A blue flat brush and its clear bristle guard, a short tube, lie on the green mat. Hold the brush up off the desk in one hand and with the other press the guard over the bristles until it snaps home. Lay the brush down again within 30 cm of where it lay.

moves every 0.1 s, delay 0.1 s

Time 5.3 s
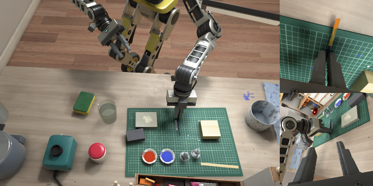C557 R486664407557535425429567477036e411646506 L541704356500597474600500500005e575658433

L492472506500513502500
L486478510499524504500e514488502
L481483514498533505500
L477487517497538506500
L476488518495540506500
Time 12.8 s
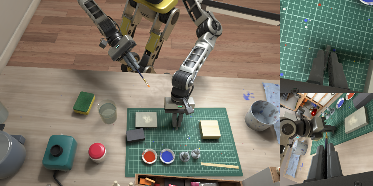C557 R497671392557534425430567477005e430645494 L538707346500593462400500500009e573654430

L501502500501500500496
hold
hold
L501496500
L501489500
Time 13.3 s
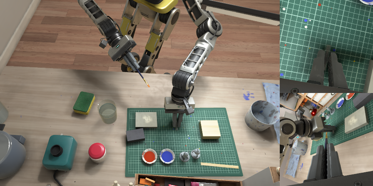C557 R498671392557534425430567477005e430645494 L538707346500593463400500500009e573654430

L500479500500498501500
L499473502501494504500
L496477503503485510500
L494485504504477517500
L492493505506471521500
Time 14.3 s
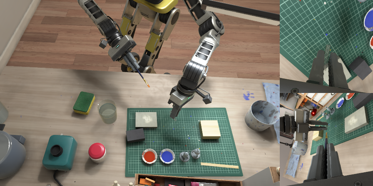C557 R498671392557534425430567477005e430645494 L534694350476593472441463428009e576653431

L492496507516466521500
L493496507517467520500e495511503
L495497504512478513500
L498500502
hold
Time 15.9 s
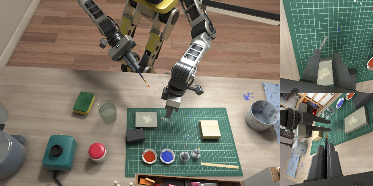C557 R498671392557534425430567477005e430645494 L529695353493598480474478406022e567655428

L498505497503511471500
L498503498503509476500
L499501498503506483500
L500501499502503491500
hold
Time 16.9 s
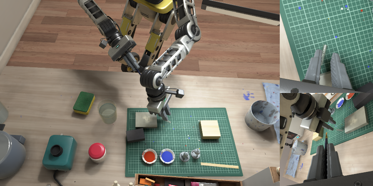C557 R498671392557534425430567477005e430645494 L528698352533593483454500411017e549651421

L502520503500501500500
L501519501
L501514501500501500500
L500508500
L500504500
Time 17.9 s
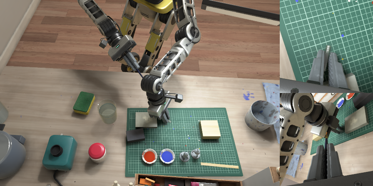C557 R498671392557534425430567477005e430645494 L529707353533593482452500412009e550655423

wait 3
L500502500
hold
hold
L500496500
L500489500500500501500
L500479500499498503500
L499474501499494506500
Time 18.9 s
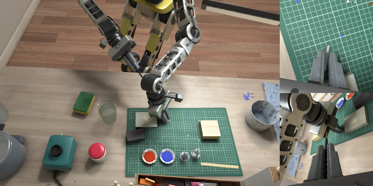C557 R498671391557535425430567477005e430645494 L529705352533593482452500412008e551654423

L497478503498487514500
L495486504497480523500
L494493505497475529500
L493496504498472532500
L492497505501471533500
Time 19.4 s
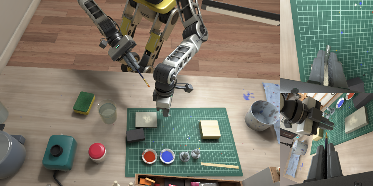C557 R498671392557534425430567477005e430645494 L527696354507598483481485403008e559654424

L493496505504470533500
L493495506508470532500
L493494506511471531500
L493494506515472530500
L494493506519473528500
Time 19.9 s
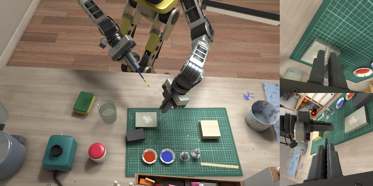C557 R498671392557534425430567477005e430645494 L523693357458589483541502409008e568662432

L495492506523474526500
L495493506527475524500
L495493506530476521500
L495492506533477519500
L496492507535478515500
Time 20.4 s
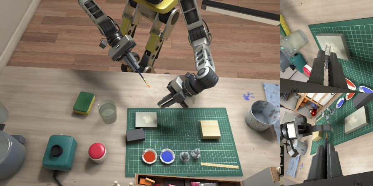C557 R498671392557535425430567477005e430645494 L520689360428568490563560452008e566668436

L496493507537479512500
L497493506538480509500
L497492505539481507500
L496493506537483505500
L495493508533485504500
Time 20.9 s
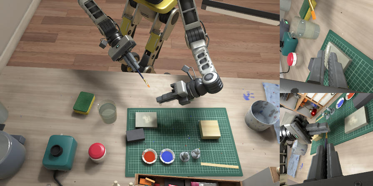C557 R498671392557534425430567477005e430645494 L518685364416554502553581527008e562667434

L494493510523490502500
L492494511513494501500
L493496509
L495497506
L497498503
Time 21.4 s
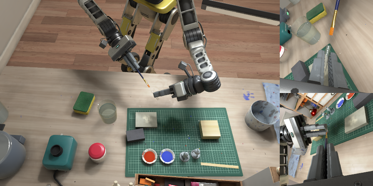C557 R498671392557534425430567477005e430645494 L515682368413550507542565563008e560670435

hold
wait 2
L500500501
L499499502
L498499504e505501503
L497498504e507501503
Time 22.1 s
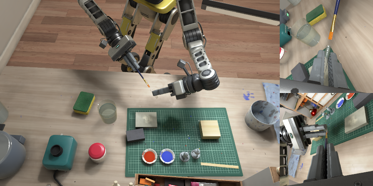C557 R498671392557534425430567477005e430645494 L514681370413550507542566562008e560671436

L497498504e505501503
L496498504
L496498504
L497498505501500500500
L497498505
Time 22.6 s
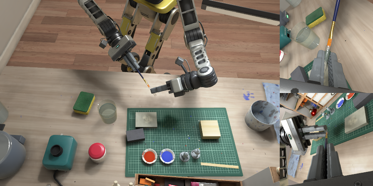C557 R498671392557534425430567477005e430645494 L512680372413550507542566562008e562672438

L497498504
L497498504
L497498504
L497498504
L497498504
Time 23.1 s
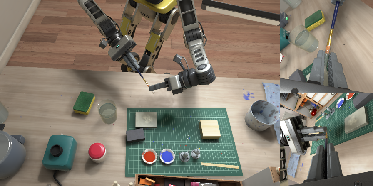C557 R498671392557534425430567477005e430645494 L511679374413550507542565563008e562673439

L497498504
L496498504
L496498504
L497498504
L497498504
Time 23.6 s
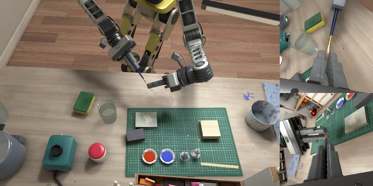C557 R498671392557534425430567477005e430645494 L509678376414550507542565563008e562675440

L497498504
L497498504
L497498505
L497499504
hold
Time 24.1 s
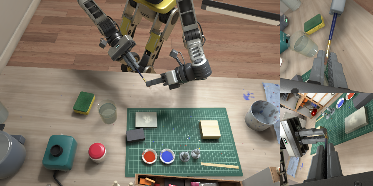C557 R497671392557534426430567477005e429645495 L508677378414550506542565563008e562676442

hold
R502501498500500500531
hold
L498499502
hold
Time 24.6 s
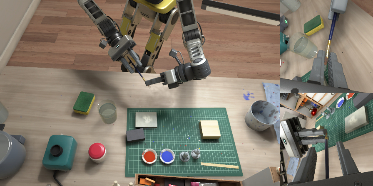C557 R498671392557535426430567477036e430645495 L507677379414550507542565563008e562676442

R499499501
R497498504 L501501498
R493496508 L503502496
R488493515 L505503494
R483490522 L508504491
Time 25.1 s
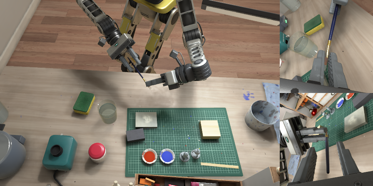C557 R496670394557534426430567477036e427644495 L508677378413550507542565563008e562675441

R480488526 L512507489503496497500
R480487527 L518510487508491493500
R481488526 L525514485515484488500
R482489524 L531516484519478485500
R486492518 L535518484521473483500
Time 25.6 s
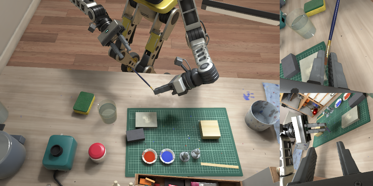C557 R485663408557534425430567477036e411644505 L517683371420560502538548579008e565672439

R491495512 L537518484521470483500
R496497505 L537518483520468483500
L537518483518467484500
R500500500 L537517483515465486500
L537517484513465487500
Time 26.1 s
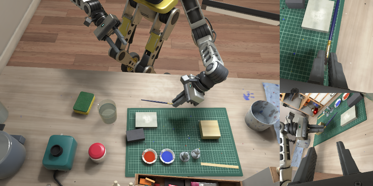C557 R482661412557534425430567477036e406644510 L537692362445583489493509599008e571667437

L533518487510468488500
L527519489507474491500
L517520493504483494500
L507520496502492497500
L501517499
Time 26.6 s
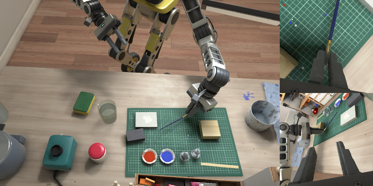C557 R482661412557534426430567477036e406644510 L551702356467592481450500586008e572666437

L500512499
L499506499
L499503500
L499501500
hold
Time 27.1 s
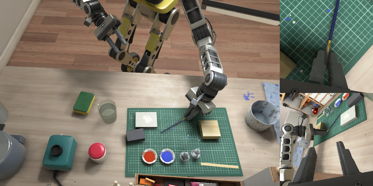C557 R482661412557534426430567477036e406644510 L551707356468593481449500586008e571667438

hold
hold
L500500500500500500518
hold
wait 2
L500498500
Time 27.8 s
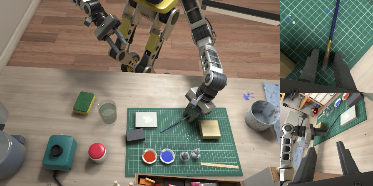C557 R482661412557534426430567477036e406644510 L551707356468593481449500586026e571667437

L500494501
L501487501
L502480501
L503473501500500500514
L505467503
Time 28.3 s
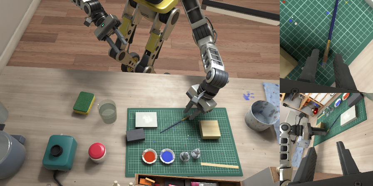C557 R482661412557534426430567477036e406644510 L551702356468593481449500586026e572666437

L506463504
L507462504
L506468504
L504478503
L502488501
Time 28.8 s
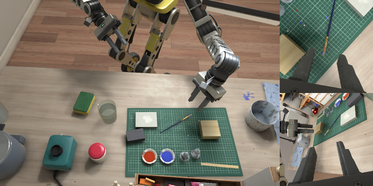C557 R482661412557534426430567477036e406644510 L554684358468593481449500586040e575661435

hold
hold
hold
hold
hold
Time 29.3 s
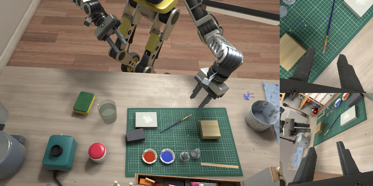C557 R482661412557534426430567477036e406644510 L555680358468593481449500586040e575659434

hold
hold
hold
hold
hold
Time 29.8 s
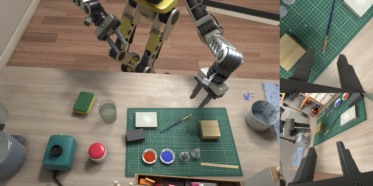C557 R482661412557534426430567477036e406644510 L555681358468593481449500586040e575659434

done
